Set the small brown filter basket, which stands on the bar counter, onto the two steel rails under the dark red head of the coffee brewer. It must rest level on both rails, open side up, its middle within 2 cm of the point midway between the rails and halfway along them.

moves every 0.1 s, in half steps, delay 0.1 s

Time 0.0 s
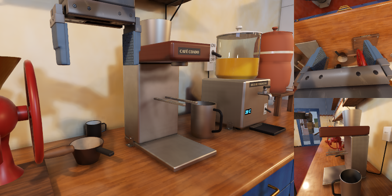C510 R478500323500600500418500443094

hold
R499504506
R499512516502498502500
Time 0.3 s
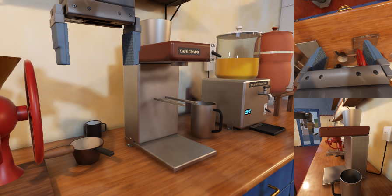C510 R478500323500600500418500443094

R500528536505494505500
R498542557507492507500
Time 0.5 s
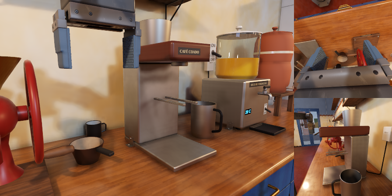C510 R478502325499600501418499442094

R496556572509490508500
R497562579511488508462
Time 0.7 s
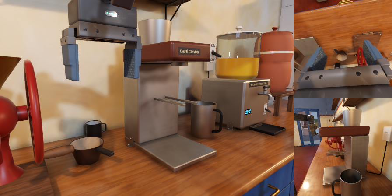C510 R478506330497600503420499440094

R496566583510488510500
R496566584510488510500
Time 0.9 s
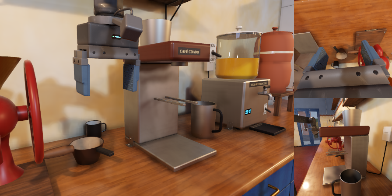C510 R477513338494600506422499437085

R494566584512488512500
R492566584512488512500
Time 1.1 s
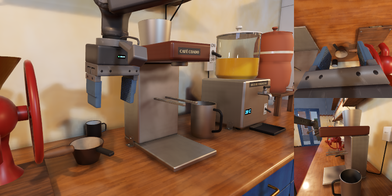C510 R477522350489599510426498433063

R492566582512490512500
R490568581514490513500
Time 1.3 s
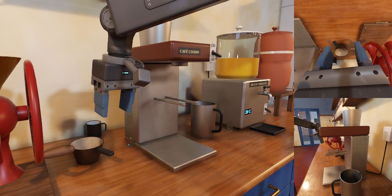C510 R476529359484598514429498429056

R488568581514488515500
R486568581514488515500
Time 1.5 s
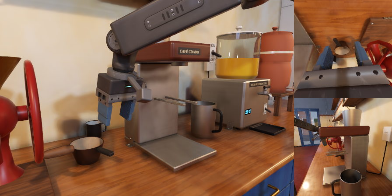C510 R475536367478596518432498426056

R484568578514488515500
R481568576516488515500
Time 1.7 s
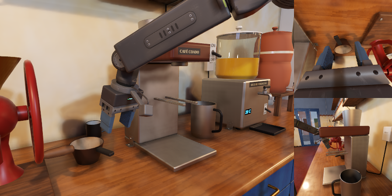C510 R473543376472594521436498423056

R481560566514490515500
R481550553512492514500
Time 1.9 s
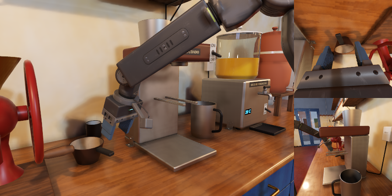C510 R471551384466591525439499421056

R483538538510494512500
R488524522507494507500
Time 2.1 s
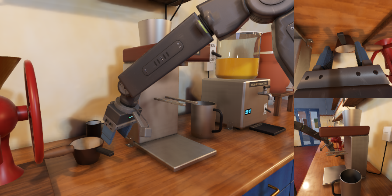C510 R469555389461588527442499419056

R494512511
R497504506
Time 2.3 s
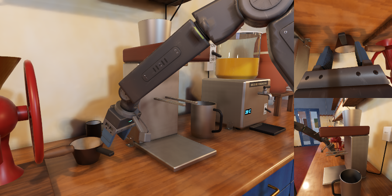C510 R468558391459587528443500418056

hold
hold
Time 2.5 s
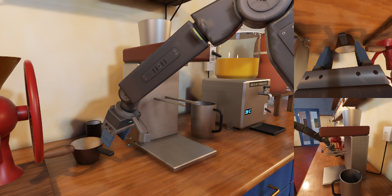C510 R468558391459587528443500418056

R498502500
R493516503
R488532508
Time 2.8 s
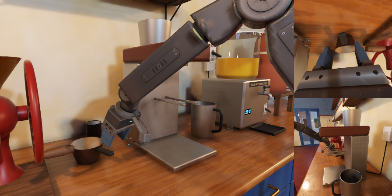C510 R468558391459587528443500418056

R484546511
R479554515500500500486
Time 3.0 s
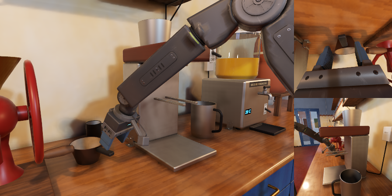C510 R467561392459587528443500418056

R482554513
R484544511
